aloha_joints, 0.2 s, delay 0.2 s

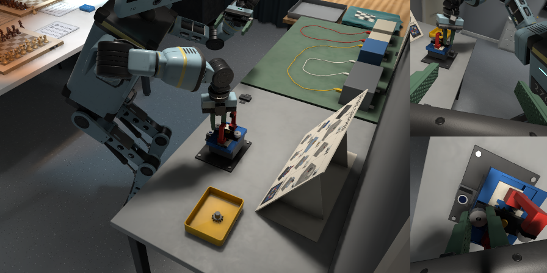R joints 3 132 25 105 -57 72 103, 486 -369 106, 0 0 -100, 96 29 0, 22. L joints 91 23 -20 102 -62 86 -30, 462 67 261, -27 -94 -21, -96 27 4, 110. Torso joints 324. Base. Camera 610 -1293 870, -13 74 -66, 98 18 0
[1.583, 0.403, -0.352, 1.774, -1.081, 1.493, -0.522, 1.00, 0.054, 2.297, 0.441, 1.830, -0.998, 1.253, 1.793, 0.20, 0.324, 0.000, 0.000, 0.000]

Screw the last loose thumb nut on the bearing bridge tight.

[1.584, 0.403, -0.352, 1.773, -1.081, 1.494, -0.523, 1.00, 0.115, 2.421, 0.293, 1.828, -0.876, 1.148, 2.583, 0.13, 0.324, 0.000, 0.000, 0.000]
